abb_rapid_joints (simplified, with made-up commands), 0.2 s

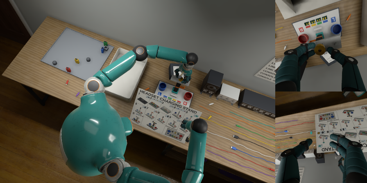R joints 129 68 -94 102 -66 75 106, 498 -139 329, 19 16 -97, -67 74 -1, 47, tips 0 -33 146, 12 31 146, -12 31 146. L joints 111 48 -88 56 -73 91 151, 615 213 231, -3 0 -100, -51 86 2, 31, tips 0 25 146, 12 -23 146, -12 -24 146. Torso joints 457. Base. Camera 55 -317 1492, 18 38 -91, 95 -32 6
T_ROB_R: MoveAbsJ [129.2,68.1,-93.7,101.7,-66.3,74.7,105.6], v10, fine, tool0;
T_ROB_R: g_MoveTo 46.6;
T_ROB_R: Set_thumb [0.0,-32.6,145.5];
T_ROB_R: Set_index [11.5,31.3,146.2];
T_ROB_R: Set_middle [-11.5,30.9,146.2];
T_ROB_L: MoveAbsJ [110.7,48.2,-88.2,55.8,-72.7,90.8,151.1], v10, fine, tool0;
T_ROB_L: g_MoveTo 31.3;
T_ROB_L: Set_thumb [0.0,24.9,146.0];
T_ROB_L: Set_index [11.5,-23.4,146.1];
T_ROB_L: Set_middle [-11.5,-23.7,146.3];
Set_torso [457.4];
Set_base [0.0,0.0,0.0];

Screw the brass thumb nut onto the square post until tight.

T_ROB_R: Set_thumb [0.0,-32.6,145.6];
T_ROB_R: Set_index [11.5,31.5,146.2];
T_ROB_R: Set_middle [-11.5,30.5,146.2];
T_ROB_L: MoveAbsJ [110.7,48.2,-88.2,55.8,-72.7,90.8,151.2], v10, fine, tool0;
T_ROB_L: g_MoveTo 29.2;
T_ROB_L: Set_thumb [0.0,22.4,145.5];
T_ROB_L: Set_index [11.5,-21.9,146.1];
T_ROB_L: Set_middle [-11.5,-21.7,146.3];
Set_base [-0.1,0.2,0.0];
